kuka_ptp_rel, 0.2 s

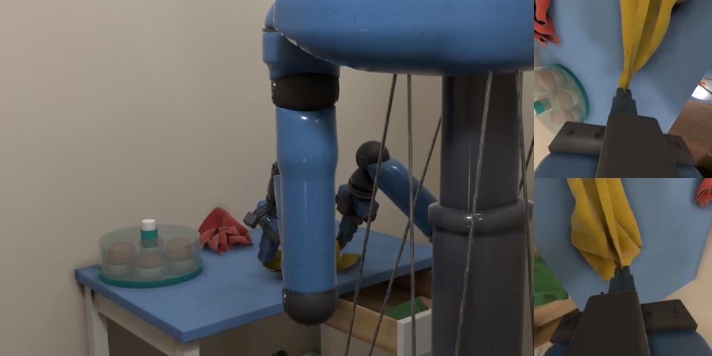R joints -18 -10 139 -8 -104 -79, 406 -141 886, 43 0 -90, 90 5 43, 2. L joints -29 -10 139 -13 -106 -64, 393 95 887, 44 0 -90, -90 -5 -44, 2. Torso joints 617. Base. Camera -984 1012 1401, 81 -55 -20, -56 -83 -3

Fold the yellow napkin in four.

R: PTP_REL {A1 -0.20, A2 -0.26, A3 -0.21, A4 -0.07, A5 0.45, A6 0.23}
R: GRIP(5.5)
L: PTP_REL {A1 -0.17, A2 -0.08, A3 -0.23, A4 -0.05, A5 0.27, A6 0.21}
L: GRIP(3.0)
SET_torso({t1 17.6})
